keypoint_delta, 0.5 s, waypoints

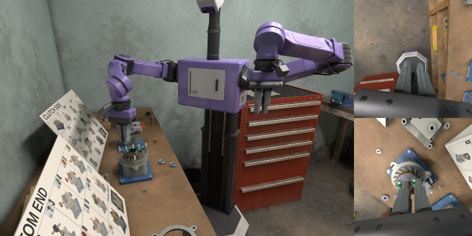R -208 364 774, 0 100 0, -95 0 31, 12. L 263 216 666, 0 100 0, -100 0 7, 13. Base. Camera 534, 0 34 94, 100 1 0

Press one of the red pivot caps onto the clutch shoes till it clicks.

R500538500488501504511501496 L499499500 B500500500
